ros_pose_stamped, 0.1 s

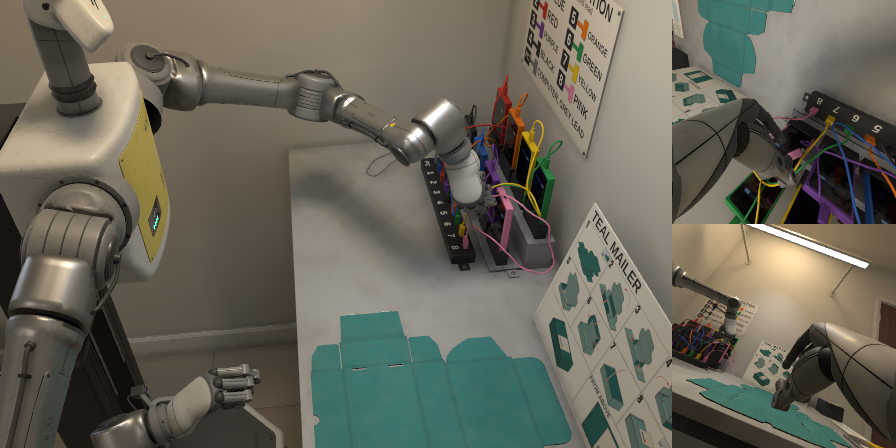R 276 -238 99, 84 31 -44, 47 -2 88, 9, tips 17 33 122, 18 68 124, 7 47 81, -11 44 71. L 762 143 167, 63 46 -62, 5 78 63, 10, tips 17 -33 122, 18 -70 124, 7 -47 80, -11 -43 71. Base. Camera 398 -912 1025, 4 76 -65, 100 -8 -4
right_pose: {position: {x: 0.2756, y: -0.2384, z: 0.0990}, orientation: {x: 0.546, y: 0.649, z: 0.461, w: 0.262}}
right_gripper: {position: 0.0089}
right_thumb: {thumb_x: 0.0167, thumb_y: 0.0326, thumb_z: 0.1220}
right_index: {index_x: 0.0180, index_y: 0.0684, index_z: 0.1238}
right_middle: {middle_x: 0.0072, middle_y: 0.0471, middle_z: 0.0806}
right_ring: {ring_x: -0.0107, ring_y: 0.0438, ring_z: 0.0715}
left_pose: {position: {x: 0.7617, y: 0.1428, z: 0.1671}, orientation: {x: 0.135, y: 0.891, z: 0.306, w: 0.308}}
left_gripper: {position: 0.0099}
left_thumb: {thumb_x: 0.0168, thumb_y: -0.0327, thumb_z: 0.1219}
left_index: {index_x: 0.0181, index_y: -0.0704, index_z: 0.1236}
left_middle: {middle_x: 0.0069, middle_y: -0.0473, middle_z: 0.0798}
left_ring: {ring_x: -0.0107, ring_y: -0.0431, ring_z: 0.0711}
base: {forward: 0.0000, left: 0.0000, turn_left: 0.000}

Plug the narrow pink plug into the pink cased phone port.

right_pose: {position: {x: 0.2754, y: -0.2382, z: 0.0992}, orientation: {x: 0.546, y: 0.649, z: 0.460, w: 0.262}}
right_thumb: {thumb_x: 0.0169, thumb_y: 0.0327, thumb_z: 0.1220}
right_index: {index_x: 0.0179, index_y: 0.0683, index_z: 0.1238}
right_middle: {middle_x: 0.0071, middle_y: 0.0471, middle_z: 0.0807}
right_ring: {ring_x: -0.0108, ring_y: 0.0440, ring_z: 0.0712}
left_pose: {position: {x: 0.7617, y: 0.1426, z: 0.1670}, orientation: {x: 0.138, y: 0.893, z: 0.304, w: 0.301}}
left_gripper: {position: 0.0102}
left_thumb: {thumb_x: 0.0166, thumb_y: -0.0329, thumb_z: 0.1219}
left_index: {index_x: 0.0180, index_y: -0.0702, index_z: 0.1235}
left_middle: {middle_x: 0.0069, middle_y: -0.0476, middle_z: 0.0799}
left_ring: {ring_x: -0.0107, ring_y: -0.0431, ring_z: 0.0712}
base: {forward: 0.0001, left: 0.0000, turn_left: 0.000}
